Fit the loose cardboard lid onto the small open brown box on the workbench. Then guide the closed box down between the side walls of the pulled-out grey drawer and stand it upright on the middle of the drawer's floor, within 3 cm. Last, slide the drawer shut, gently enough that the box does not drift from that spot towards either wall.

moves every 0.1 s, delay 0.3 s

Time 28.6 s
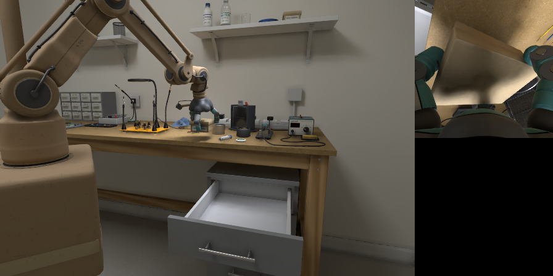C510 R494533533509595529530470591103t500439620i554531620m446531620e424430456

R505502446i488495500m512495500
R508506447i488495500m512495500
R512510449i488495500m512495500
R518517453i488495500m512495500
R522523458i488495500m512495500
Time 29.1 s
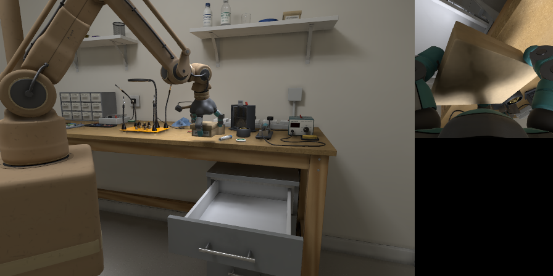C510 R497534505508595530530469590103t500439620i554531620m446531620e423423443

R526529466i488496500m512495500
R530533473i488496500m512496500
R532537479i488496500m512496500
R533539484i488496500m512496500
R532540488i488496500m512496500
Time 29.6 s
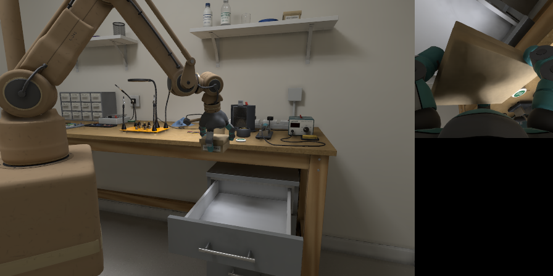C510 R508546483508595530530469590103t500439620i554531620m446531620e432426437

R530542490i488496500m512496500
R527543492i488496500m512496500
R523544495i488496500m512496500
R518544499i488496500m512496500
R514545503i488496500m512496500
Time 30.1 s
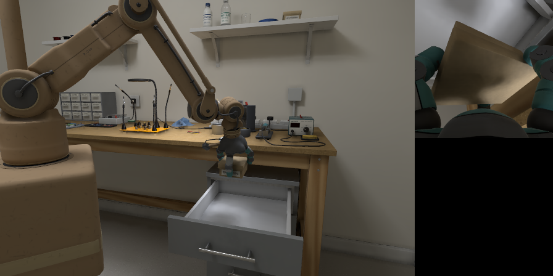C510 R525568476508595529530470590103t500439620i554531620m446531620e451444438

R510544505i488496500m512496500
R506543507i488496500m512496500
R504539508i488496500m512496500
R502535508i488496500m512496500
R501526506i488496500m512496500
